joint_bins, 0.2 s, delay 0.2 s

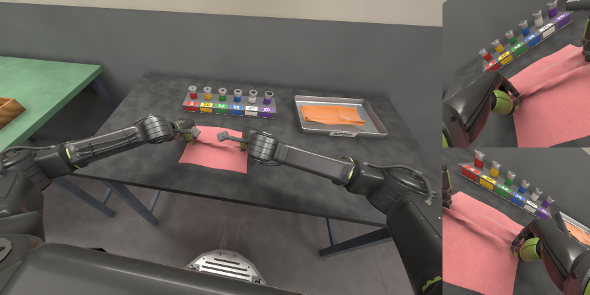R joints 61 23 -83 104 -159 76 -92, 510 3 19, 12 17 -98, 99 -3 12, 0, tips 14 41 123, 16 55 125, 7 44 70, -10 41 62, -22 40 56. L joints 50 54 -68 111 32 -56 65, 517 191 17, 11 -17 -98, -99 2 -11, 0, tips 15 -39 124, 16 -54 125, 6 -44 69, -10 -41 61, -22 -40 56. Torso joints 430. Base. Head 10 52. Camera 97 14 542, 60 10 -79, 17 -99 0

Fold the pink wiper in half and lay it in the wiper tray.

133 127 131 128 140 132 124 57 128 121 128 127 135 128 128 129 128 128 128 128 128 128 129 128 128 128 128 128 128 128 0 128 128 128 128 128 128 128 128 129 128 128 129 128 128 128 128 128 128 128 128 128
